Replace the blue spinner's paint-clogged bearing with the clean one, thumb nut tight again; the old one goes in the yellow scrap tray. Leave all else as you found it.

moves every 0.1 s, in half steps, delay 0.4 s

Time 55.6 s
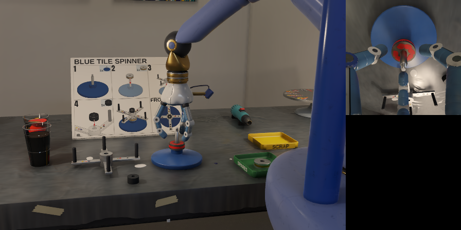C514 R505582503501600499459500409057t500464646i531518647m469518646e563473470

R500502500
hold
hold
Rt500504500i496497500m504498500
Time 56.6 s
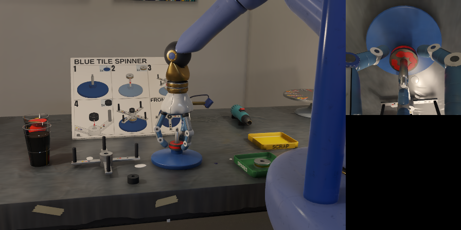C514 R505586503500600500459500409049t500468646i528516647m472516646e562475471

Rt500502500i496498499m503498499
Rt500507498i489494496m511494496
Rt500512495i482489492m518490492
R500496500t500514494i480488491m520489491
R500490500
R500482500i480490491m518489492
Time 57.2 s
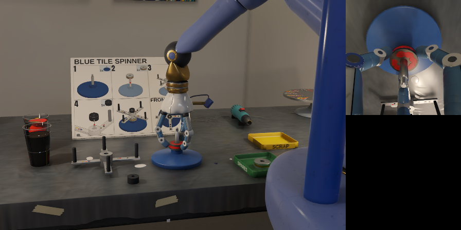C514 R505586503501600500459500409043t500472647i526515647m474515647e562475471

R502472499
R500462500
R500452500
R500444500
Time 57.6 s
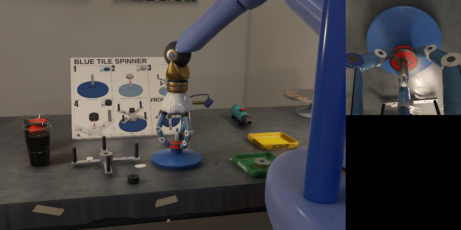C514 R505585503501600500459500409040t500473646i525513646m476514646e563474470

R502438499
R512440504
R529450515
R556470528
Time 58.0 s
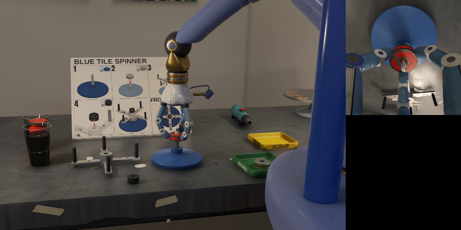C514 R505578503500600500459500409040t500473646i524514646m476514646e564472469

R583494544
R599508553
R604514554499500498500
R605514551
